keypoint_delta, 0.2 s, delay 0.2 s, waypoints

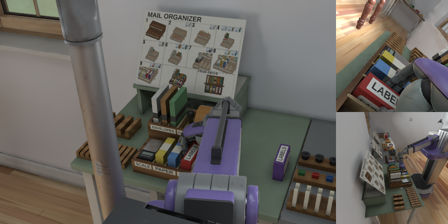R 17 952 1217, -7 100 3, -90 -8 44, 33, tips 16 22 122, 25 70 123, 6 70 123, -8 29 65, -17 31 56. Base. Camera 1822, -4 54 84, 100 7 0

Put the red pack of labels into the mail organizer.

R508471498508501497491500505t500496500i500506500m500506500r500500503l500499503 B500499500
